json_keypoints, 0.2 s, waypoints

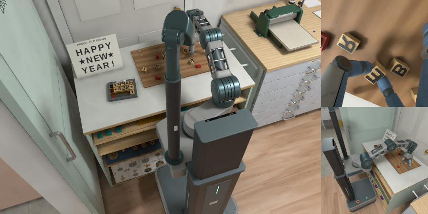R 640 -196 52, 1 0 -100, 97 -25 1, 18, tips 0 -18 157, 109 0 150, 0 19 157, -109 0 150. Base. Camera -624 350 1206, 60 -15 -78, -30 -95 -5
{"arm": {"points": [638.9, -195.6, 171.8, 621.2, -191.1, 51.7, 657.9, -200.8, 51.9], "thumb": [0.0, -17.9, 156.6], "index": [108.8, 0.0, 149.9], "middle": [0.0, 19.1, 157.3], "ring": [-108.9, 0.0, 149.8]}, "base": [0.0, 0.0, 0.000]}

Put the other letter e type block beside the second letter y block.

{"arm": {"points": [634.8, -183.2, 187.7, 624.3, -180.2, 67.6, 646.5, -186.9, 67.7], "thumb": [0.0, -4.0, 149.8], "index": [101.8, 0.0, 153.9], "middle": [0.0, -3.7, 144.1], "ring": [-101.9, 0.0, 153.8]}}
